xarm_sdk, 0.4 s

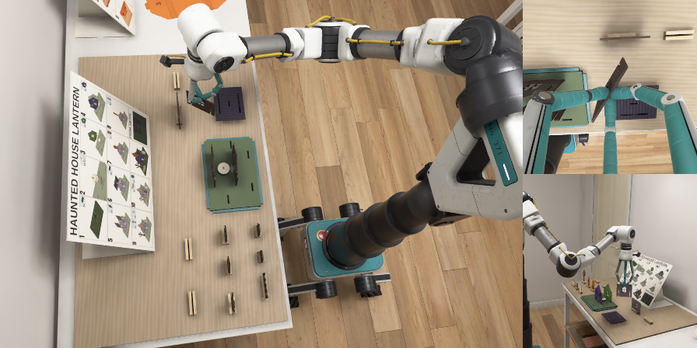R 537 -382 176, 1 -1 -100, -54 -84 1, 0, tips 0 -7 199, 5 3 198, -4 3 198. Base. Camera 573 191 1174, -16 -31 -94, -98 14 12
arm.set_servo_cartesian([537.5, -382.3, 176.2, 179.7, -0.7, -33.0])
arm.set_gripper_position(0)
arm.move_thumb(0.0, -7.2, 198.7)
arm.move_index(4.9, 3.4, 197.9)
arm.move_middle(-4.4, 3.4, 197.8)
base.move(0.0, 0.0, 0.0)

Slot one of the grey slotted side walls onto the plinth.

arm.set_servo_cartesian([498.7, -291.8, 183.3, 179.8, 0.0, -5.7])
arm.set_gripper_position(17)
arm.move_thumb(0.0, 6.7, 193.5)
arm.move_index(-4.1, -7.4, 192.8)
arm.move_middle(3.7, -8.4, 192.8)
